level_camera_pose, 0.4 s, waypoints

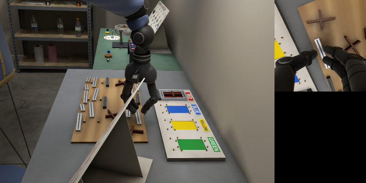R 30 499 902, 1 100 0, -95 0 32, 13, tips 0 -19 177, 15 17 179, -15 17 178. Base. Camera 561, 2 43 90, 100 -4 0
R507625476501600500405500532013t500500500i500500500m500500500 B500500500

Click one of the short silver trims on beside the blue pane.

R497628484499600501400499499013m500500499
